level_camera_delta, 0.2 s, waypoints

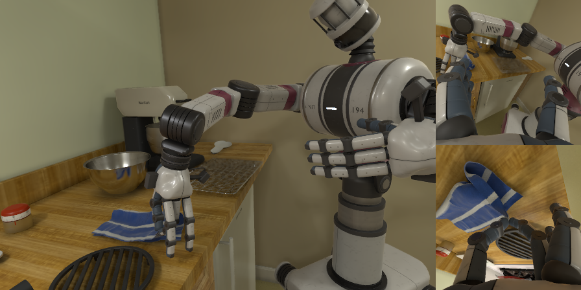R -141 300 532, -29 96 2, 63 21 -75, 0, tips 0 -8 146, 23 78 145, 0 8 148, -23 78 145. L 213 107 453, -56 7 83, 79 -26 55, 126, tips 0 76 145, 23 -74 147, 0 -74 147, -23 -74 147. Camera 347, -1 22 97, 100 5 0

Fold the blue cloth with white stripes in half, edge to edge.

R500500498500499500501t500516492i500500500m500477488r500500500 L500500500
